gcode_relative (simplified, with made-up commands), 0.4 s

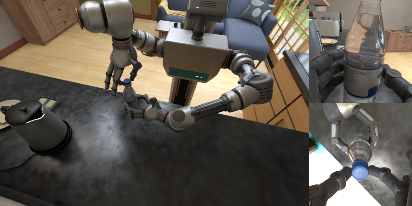R 526 -247 283, 0 -1 -100, 84 -55 1, 23, tips 0 -22 144, 23 78 145, 0 19 146, -23 78 145. L 531 -241 155, -23 -97 0, -97 23 0, 53, tips 0 39 145, 23 -31 146, 0 -32 146, -23 -32 146. Camera 928 -48 677, -62 -13 -77, -25 97 4

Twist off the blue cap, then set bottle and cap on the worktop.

T1 G91 G1 X0.6 Y0.8 Z1.4 A0.0 B0.2 C21.0 S8.3
T2 G91 G1 X-0.7 Y0.1 Z-0.2 A0.1 B-0.3 C0.0 S38.6
